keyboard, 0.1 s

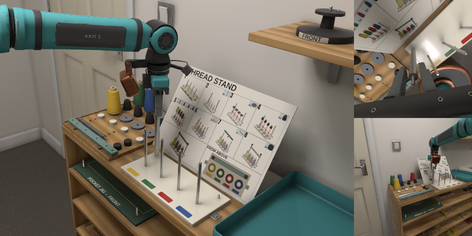R -40 468 965, 0 100 0, 19 0 -98, 26. Camera 648, 2 46 89, 100 -4 0

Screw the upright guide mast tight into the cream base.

> x18
